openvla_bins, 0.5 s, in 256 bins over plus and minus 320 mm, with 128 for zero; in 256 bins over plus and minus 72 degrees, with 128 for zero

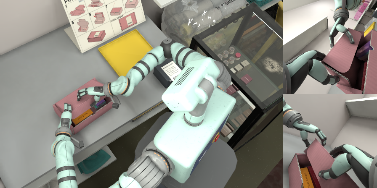R -246 34 1511, -51 56 65, -85 -43 -30, 50, tips 14 9 105, 18 72 106, 3 71 105. L -325 80 1486, -22 -26 94, -13 96 24, 40, tips 12 -13 104, 17 -67 105, 4 -64 105. Base. Camera 2340, 7 -48 -87

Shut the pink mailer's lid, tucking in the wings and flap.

129 132 132 129 120 132 142 128 127 128 128 129 128 128 128 128 118 128 115 122 127 107 145 128 131 128 128 127 128 128 126 128 128 128 128
